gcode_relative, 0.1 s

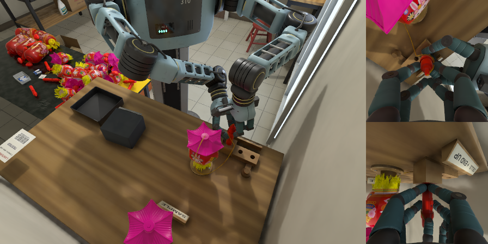R 489 94 874, 89 -4 -45, 4 100 0, 1, tips 19 -8 130, 19 10 130, -19 15 131, -19 -14 130. L 496 116 922, 0 11 -99, -100 -1 -1, 20, tips 19 17 131, 19 -19 131, -19 -3 131, -19 7 132. Base. Camera 849 -162 1465, -61 15 -78, 26 97 -1

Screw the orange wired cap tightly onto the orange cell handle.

T1 G91 G1 X0.0 Y0.0 Z0.0 A0.0 B0.0 C0.0 S0.0
T2 G91 G1 X1.0 Y0.0 Z-0.2 A0.1 B0.0 C-3.5 S3.9
T2 M100 (thumb) 0.4 -0.4 -1.1
T2 M100 (index) 0.0 0.8 -1.2
T2 M100 (middle) 0.0 1.0 -1.0
T2 M100 (ring) 0.0 -1.1 -1.0
